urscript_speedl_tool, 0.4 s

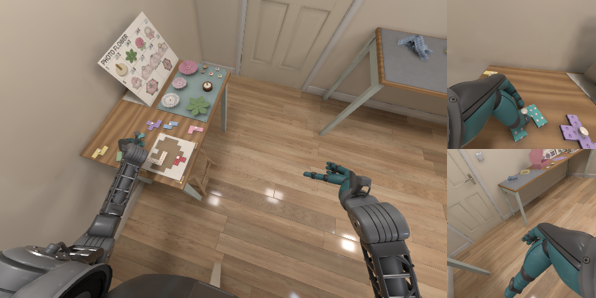R 322 529 146, -45 69 56, 89 30 35, 96, tips 15 -12 123, 21 106 124, 4 106 125, -13 107 122. L -468 771 377, 1 78 62, 100 1 -3, 12, tips 15 -28 125, 15 -65 126, 6 -44 74, -10 -40 66. Base. Camera 1575, 0 92 39, 100 0 0

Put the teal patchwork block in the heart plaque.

speedl(in_tool([0.000, 0.000, 0.000, 0.00, 0.00, 0.00]), a=5) # right
rq_move(0) # right
set_thumb([0.000, 0.000, 0.000]) # right
set_index([0.000, 0.000, 0.000]) # right
set_middle([0.000, 0.000, 0.000]) # right
set_ring([0.000, 0.000, 0.000]) # right
speedl(in_tool([-0.002, 0.000, 0.009, 0.00, 0.00, 0.00]), a=5) # left
rq_move(241) # left
set_thumb([0.000, -0.015, 0.000]) # left
set_index([0.000, 0.012, 0.000]) # left
set_middle([0.000, 0.000, 0.000]) # left
set_ring([0.000, 0.000, 0.000]) # left
set_base([0.000, 0.000, 0.000])
